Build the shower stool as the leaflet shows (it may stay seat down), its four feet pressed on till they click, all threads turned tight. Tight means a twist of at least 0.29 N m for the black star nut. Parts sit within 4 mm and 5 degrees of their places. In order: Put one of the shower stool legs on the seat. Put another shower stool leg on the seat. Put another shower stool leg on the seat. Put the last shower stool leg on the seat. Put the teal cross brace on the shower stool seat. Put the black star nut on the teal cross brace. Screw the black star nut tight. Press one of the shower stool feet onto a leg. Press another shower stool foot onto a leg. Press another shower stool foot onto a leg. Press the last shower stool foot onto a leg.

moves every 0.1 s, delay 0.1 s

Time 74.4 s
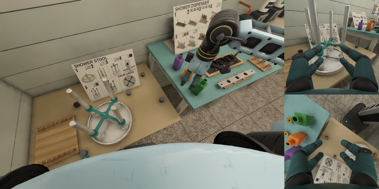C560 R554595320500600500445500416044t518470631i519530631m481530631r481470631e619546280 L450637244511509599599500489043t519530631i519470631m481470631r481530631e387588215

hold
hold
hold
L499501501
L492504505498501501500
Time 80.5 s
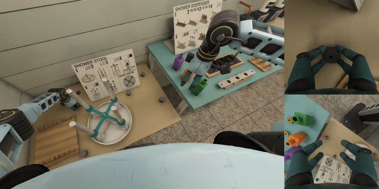C560 R554595319500600500445500416044t518470631i519530631m481530631r481470631e619546279 L377685333490598515569517429022t519518631i519480631m481481630r481519631e397585264

L504441497500478500500t500489496i500518493m500516494r500483493
L504435502500463499500t500487495i500520492m500519493r500480492
L504436507500451499500t499486495i500523491m500521492r500478491
L508440510500443499500
L512442511500441500500
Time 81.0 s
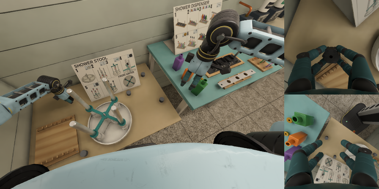C560 R554595320500600500445500416044t518470631i519530631m481530631r481470631e619546280 L379659334484598508596517476021t519518631i519480631m481482631r481519631e387572260

L519445510499440500500
L526446509499440500500
L533448508499440500500
L538449507499440500500
L543450506499440500500
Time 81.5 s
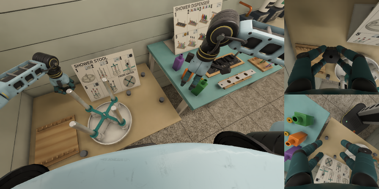C560 R554595319500600500445500416044t518470631i519530631m481530631r481470631e619546279 L390636338485599493578517560021t519518631i519480631m481482631r481519631e390566267

L546451504499440500500
L548452502499440500500
L549453499499441500500
L549454494499443500500
L549455489499446499500
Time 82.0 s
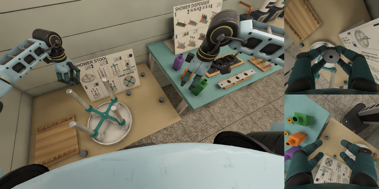C560 R554595319500600500445500416044t518470631i519530631m481530631r481470631e619546279 L411616338496599484502516599021t519518631i519480631m481482631r481519631e394562273

L548456481499448499500e497490499
L548457473499450499500e492489493
L546459462499454499500e486485486
L545462451499458499500e483485481
L542467441498463499500e481489476
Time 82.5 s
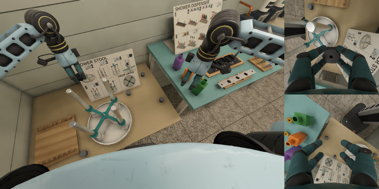C560 R554595319500600500445500416044t518470631i519530631m481530631r481470631e619546279 L432598326507599486436515575021t519518631i519480631m481482631r481519631e389556268

L540475435498468498500e483492476
L535493437498473498500
L530516445498478498500
L519543463498485499500
L510564481
